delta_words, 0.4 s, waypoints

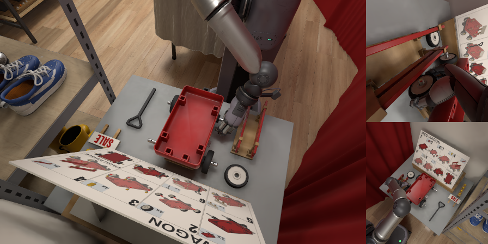R 140 602 364, -26 90 36, -35 25 -90, 66, tips 12 0 104, 18 79 106, 4 79 105, -10 75 103. Base. Camera 653, 0 86 51, 100 0 0

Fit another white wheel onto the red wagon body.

R left 8 down 1 away 4 tipaway 3 ccw 2 tipleft 7 close 15t500511501i500494501m500495500r500500500
